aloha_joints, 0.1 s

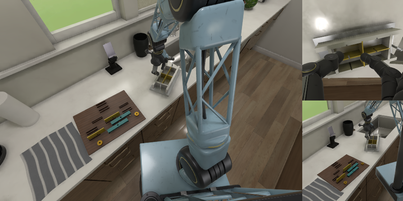R joints -20 23 -13 113 -7 37 57, 682 58 1049, 16 -14 -98, 71 -67 21, 36, tips 0 -32 176, 30 125 157, 0 28 178, -30 125 157. Torso joints 536. Camera 10 196 1675, 55 -6 -83, -11 -99 0
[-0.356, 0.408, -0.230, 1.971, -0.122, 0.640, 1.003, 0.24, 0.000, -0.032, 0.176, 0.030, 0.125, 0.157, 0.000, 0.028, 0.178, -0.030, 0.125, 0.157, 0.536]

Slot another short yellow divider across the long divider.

[-0.517, 0.395, -0.308, 2.003, -0.139, 0.687, 1.317, 0.16, 0.000, -0.026, 0.176, 0.030, 0.124, 0.158, 0.000, 0.025, 0.178, -0.030, 0.124, 0.157, 0.536]
